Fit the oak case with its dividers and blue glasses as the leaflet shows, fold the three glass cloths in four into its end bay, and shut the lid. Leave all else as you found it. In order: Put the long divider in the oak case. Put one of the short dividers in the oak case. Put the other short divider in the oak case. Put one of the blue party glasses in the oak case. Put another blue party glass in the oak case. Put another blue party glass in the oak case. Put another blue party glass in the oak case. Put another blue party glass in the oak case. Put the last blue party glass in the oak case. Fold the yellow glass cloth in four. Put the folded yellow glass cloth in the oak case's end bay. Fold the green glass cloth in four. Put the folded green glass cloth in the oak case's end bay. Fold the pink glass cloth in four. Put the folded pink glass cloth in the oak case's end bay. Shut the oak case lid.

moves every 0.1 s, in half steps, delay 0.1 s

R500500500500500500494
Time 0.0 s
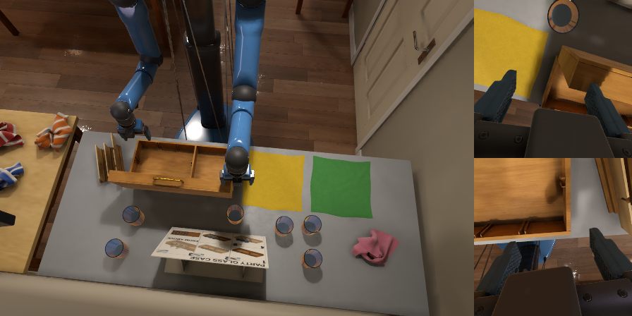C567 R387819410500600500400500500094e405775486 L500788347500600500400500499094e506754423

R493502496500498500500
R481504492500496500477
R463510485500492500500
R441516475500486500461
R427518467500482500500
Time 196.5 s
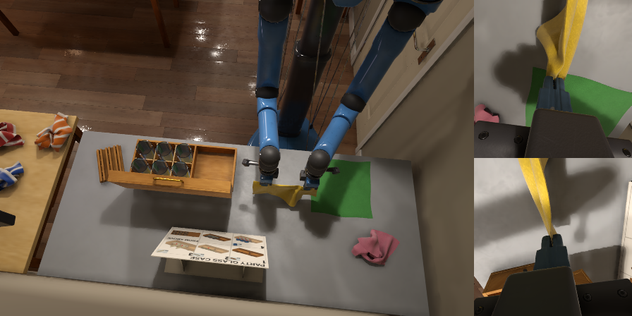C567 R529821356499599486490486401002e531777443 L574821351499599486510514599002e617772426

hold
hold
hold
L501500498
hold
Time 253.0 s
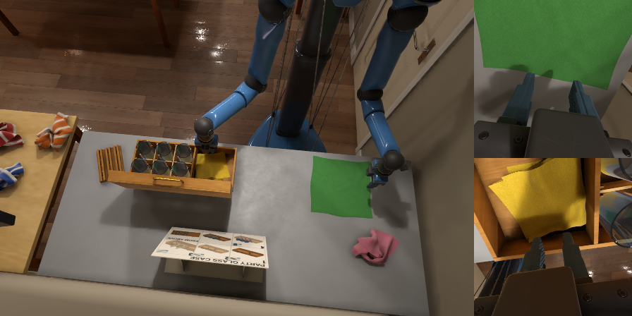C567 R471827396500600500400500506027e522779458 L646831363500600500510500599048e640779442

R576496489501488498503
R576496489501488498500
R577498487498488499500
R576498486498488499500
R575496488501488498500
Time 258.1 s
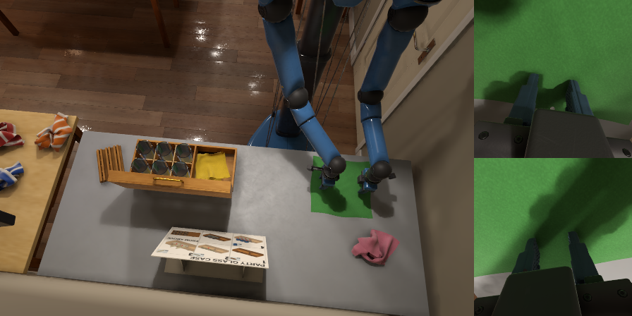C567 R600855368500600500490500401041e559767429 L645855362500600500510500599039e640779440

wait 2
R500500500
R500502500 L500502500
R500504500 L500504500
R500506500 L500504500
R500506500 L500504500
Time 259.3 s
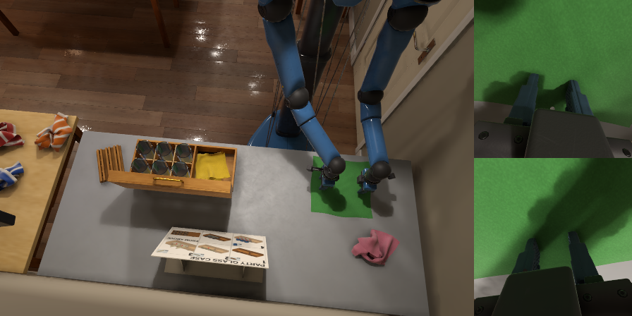C567 R600856367500600500490500400039e559766428 L645856363500600500510500599039e640779440

hold
hold
R497508501502500501490
R497508501502500501490 L500504500500500500497
R499506502500500500509
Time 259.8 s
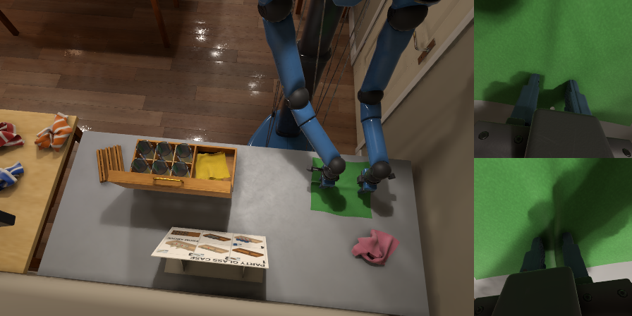C567 R600856367500600500490500400027e559766428 L645856363500600500510500599034e640779440

hold
L500506500
hold
L500504500
R497506501502500501497 L500504500500500500497
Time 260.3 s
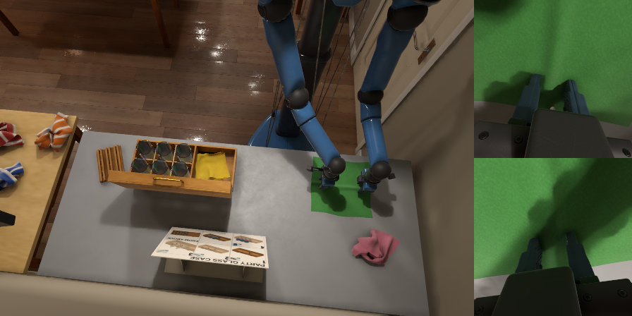C567 R601856367500600500490500400035e559766428 L645856362500600500510500599034e640779440

R497508501 L500504500500500500496
L500504500500500500508
R498506504500500500497
L500506500
hold
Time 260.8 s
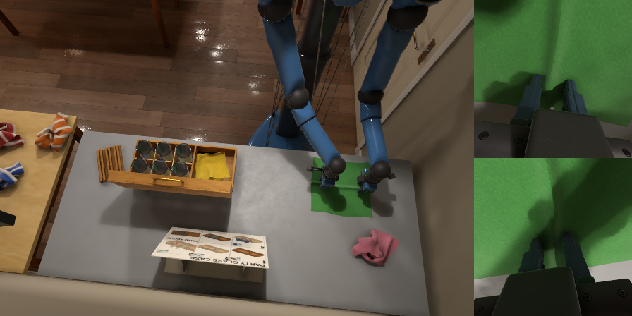C567 R600856367500600499490499400030e559766428 L645856362500600500510500599032e640779440

R499508502502500501497 L500504500501500498496
hold
R497506501 L500506500500500500500
hold
hold
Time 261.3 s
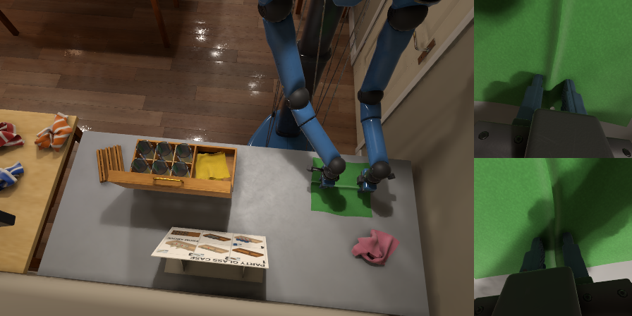C567 R600856367500600500490500400027e559766428 L645856362500600500510500599028e640779440

L502504501
R498506504500500500497 L502504501500500500496
hold
L500506500500500500497
L500506500500500500490
R497508501
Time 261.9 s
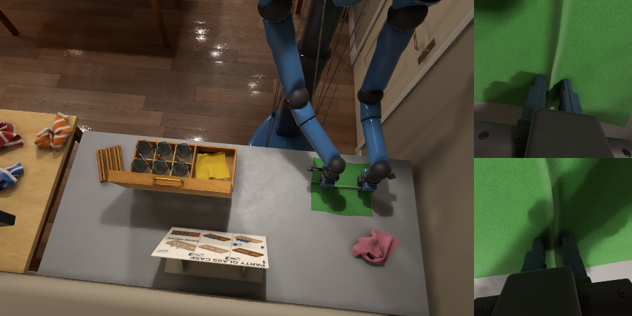C567 R600856367500600499490500400024e559766428 L645856362500600500510500599016e640779440

L502504501501500498509
hold
R497506501
hold
hold
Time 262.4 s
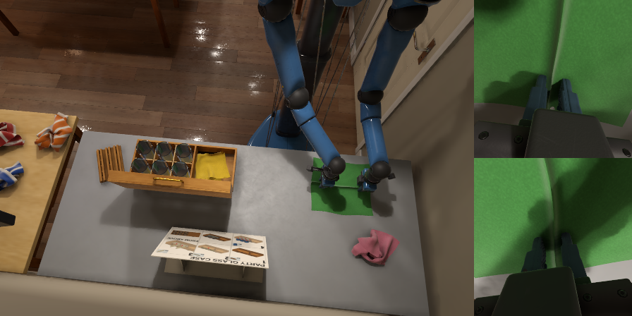C567 R600856367500600500490500400024e559766428 L645856362501600500510500599023e640779440

R497506501500500500496 L500506500500500500497
hold
R497508501 L500504500
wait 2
L502506501500500500497
R496506503
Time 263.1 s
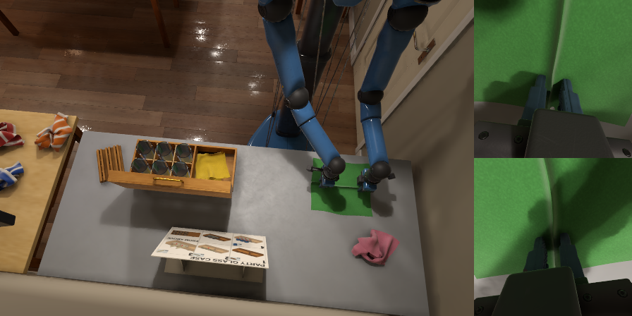C567 R600856367501600500491500400020e559766428 L645856362501600500510500599018e640779440

hold
R499506502502500501496 L500504500502500501497
R499508502
hold
L500506500
